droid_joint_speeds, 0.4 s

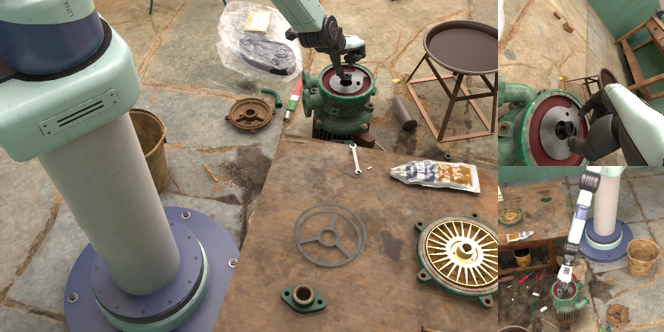R joints -10 110 -10 38 -17 -13 9, 714 78 341, 17 -16 -97, 92 38 10, 21, tips 15 22 124, 15 72 125, 6 44 74, -10 40 66, -22 39 60. Camera -54 -648 1187, 32 55 -77, 82 -57 -6

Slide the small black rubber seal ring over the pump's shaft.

[0.20, -0.05, 0.40, -0.02, -0.14, 0.24, 0.16, 0.79, 0.000, 0.000, 0.000, 0.000, 0.000, 0.000, 0.000, 0.000, 0.000, 0.000, 0.000, 0.000, 0.000, 0.000, 0.000]
